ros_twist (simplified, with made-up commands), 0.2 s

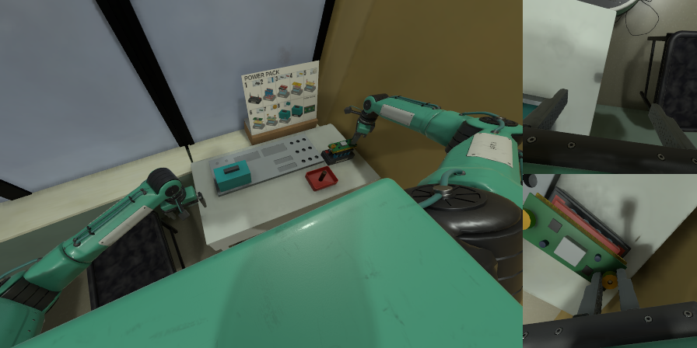R 506 -720 852, -1 0 -100, 69 -72 0, 20. L 473 122 845, 0 0 -100, 0 100 0, 110. Base. Camera 118 -31 1495, 51 -23 -83, -41 -91 0

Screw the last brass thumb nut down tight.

right_twist: {linear: {x: -0.002, y: 0.001, z: 0.000}, angular: {x: -0.01, y: 0.01, z: 0.01}}
right_gripper: {position: 0.030}
left_twist: {linear: {x: 0.000, y: 0.000, z: 0.000}, angular: {x: 0.00, y: 0.00, z: 0.00}}
left_gripper: {position: 0.110}
cmd_vel: {linear: {x: 0.000, y: 0.000}, angular: {z: 0.00}}
